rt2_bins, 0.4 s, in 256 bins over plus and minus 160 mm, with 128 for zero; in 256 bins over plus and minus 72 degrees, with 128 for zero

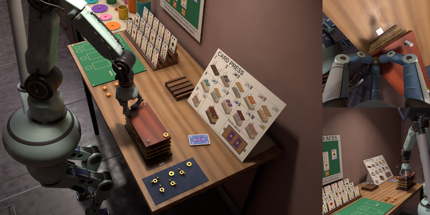R 251 -185 122, 0 1 -100, 43 -90 -1, 15, tips 0 -16 132, 15 7 132, -13 7 132. Base. Camera -50 -1092 1079, 32 63 -71, 89 -45 0

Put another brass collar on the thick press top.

0 128 128 128 128 128 128 230 128 126 129 130 129 130 126 130 129 128 128 128
